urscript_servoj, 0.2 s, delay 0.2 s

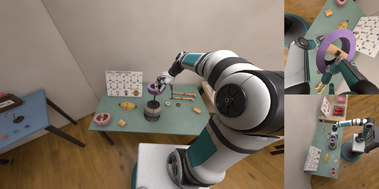R joints 2 4 112 26 65 6, 517 88 404, 5 40 -92, 95 -30 -8, 137, tips 0 -54 146, -20 7 93, 33 49 155, -69 95 129, -112 -36 129. Torso joints 674. Base. Camera 19 191 897, 66 3 -75, 5 -100 0
servoj([0.0294, 0.0619, 1.9467, 0.4586, 1.1331, 0.0968])
rq_move(33)
set_thumb([0.000, -0.054, 0.146])
set_index([-0.020, 0.007, 0.093])
set_middle([0.033, 0.049, 0.155])
set_ring([-0.069, 0.095, 0.129])
set_little([-0.112, -0.036, 0.129])
set_torso([0.674])
set_base([0.000, 0.000, 0.0000])

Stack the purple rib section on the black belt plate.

servoj([0.0859, 0.1360, 2.0298, 0.6158, 1.0486, -0.0962])
rq_move(57)
set_thumb([0.000, -0.047, 0.145])
set_middle([0.029, 0.039, 0.155])
set_ring([-0.069, 0.095, 0.130])
set_little([-0.112, -0.036, 0.130])
